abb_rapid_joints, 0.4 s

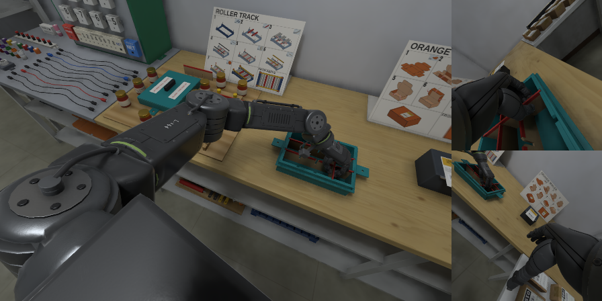R joints 46 122 -54 128 109 -37 -6, 356 -423 243, 0 0 -100, 97 25 0, 81, tips 13 -10 103, 18 89 104, 3 90 105, -11 90 102, -24 88 86. L joints 71 18 -91 62 116 -39 -55, 582 -33 44, 3 -18 -98, -20 96 -19, 3, tips 13 -31 103, 21 -47 105, 6 -47 104, -8 -36 47, -18 -35 43. Torso joints 722. Base. Head 36 52. Camera 114 43 585, 49 36 -79, 59 -81 0
T_ROB_R: MoveAbsJ [46.0,121.7,-54.5,127.6,108.9,-37.2,-6.3], vmax, fine, tool0;
T_ROB_R: g_MoveTo 80.6;
T_ROB_R: Set_thumb [12.5,-10.4,103.3];
T_ROB_R: Set_index [17.7,89.0,104.3];
T_ROB_R: Set_middle [3.3,89.6,105.3];
T_ROB_R: Set_ring [-10.5,89.9,102.2];
T_ROB_R: Set_little [-23.7,87.8,85.8];
T_ROB_L: MoveAbsJ [70.6,18.2,-91.2,62.2,116.1,-39.3,-55.5], vmax, fine, tool0;
T_ROB_L: g_MoveTo 3.0;
T_ROB_L: Set_thumb [12.6,-31.1,103.1];
T_ROB_L: Set_index [20.6,-46.6,104.8];
T_ROB_L: Set_middle [5.8,-46.9,104.3];
T_ROB_L: Set_ring [-8.3,-35.7,47.0];
T_ROB_L: Set_little [-18.2,-34.8,42.6];
Set_torso [722.2];
Set_base [0.0,0.0,0.0];
Set_head [36.2,52.1];

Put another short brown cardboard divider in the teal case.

T_ROB_R: MoveAbsJ [46.0,121.7,-54.5,127.6,108.9,-37.1,-6.3], vmax, fine, tool0;
T_ROB_L: MoveAbsJ [74.3,20.3,-91.7,66.9,114.9,-40.0,-50.2], vmax, fine, tool0;
T_ROB_L: g_MoveTo 23.7;
T_ROB_L: Set_thumb [12.6,-21.2,104.1];
T_ROB_L: Set_index [19.6,-57.5,105.4];
T_ROB_L: Set_middle [4.9,-57.5,105.5];
T_ROB_L: Set_ring [-8.3,-33.7,53.3];
T_ROB_L: Set_little [-17.8,-33.2,47.4];
Set_base [0.1,0.0,0.0];
